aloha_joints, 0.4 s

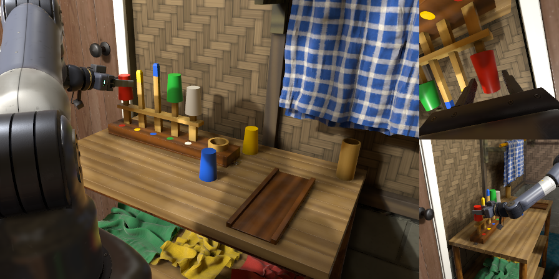R joints -50 75 41 -89 59 -68, 678 445 179, 95 -20 -23, 20 98 -1, 59. Torso joints 503. Base. Camera -135 -358 466, 79 46 -40, 51 -86 2
[-0.878, 1.304, 0.711, -1.561, 1.036, -1.194, 0.54, 0.503, 0.000, 0.000, 0.000]

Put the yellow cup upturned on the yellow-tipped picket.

[-0.946, 1.217, 0.902, -1.586, 1.100, -1.059, 0.54, 0.503, 0.000, 0.000, 0.000]
